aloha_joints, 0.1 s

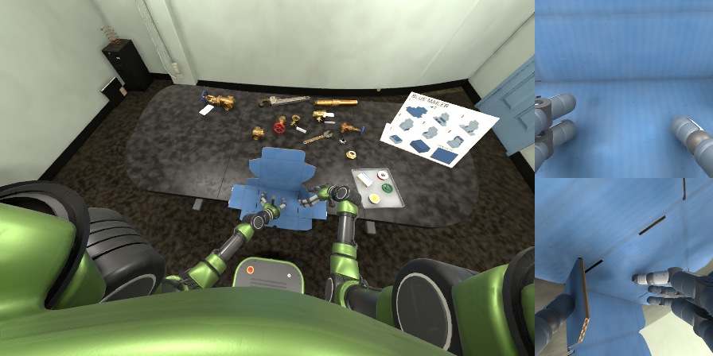R joints 9 -4 95 30 -61 -152, 490 -134 813, 0 74 -67, -87 34 37, 76, tips 0 -48 145, 12 45 147, -12 46 147. L joints -29 -15 90 49 -21 53, 486 23 771, 84 -1 -55, -7 -99 -9, 76, tips 0 47 146, 12 -46 147, -12 -46 146. Torso joints 655. Base. Camera 96 8 1644, 50 6 -86, 13 -99 0
[-0.509, -0.270, 1.575, 0.848, -0.375, 0.928, 0.60, 0.000, 0.047, 0.146, 0.012, -0.046, 0.147, -0.012, -0.046, 0.146, 0.156, -0.075, 1.664, 0.519, -1.064, -2.649, 0.61, 0.000, -0.048, 0.145, 0.012, 0.045, 0.147, -0.012, 0.046, 0.147, 0.655, 0.000, 0.000, 0.000]

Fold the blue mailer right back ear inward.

[-0.511, -0.262, 1.556, 0.810, -0.376, 0.960, 0.61, 0.000, 0.048, 0.146, 0.012, -0.046, 0.147, -0.012, -0.045, 0.147, 0.062, -0.126, 1.731, 0.465, -1.038, -2.546, 0.60, 0.000, -0.046, 0.145, 0.012, 0.046, 0.147, -0.012, 0.046, 0.147, 0.654, 0.000, 0.000, 0.000]
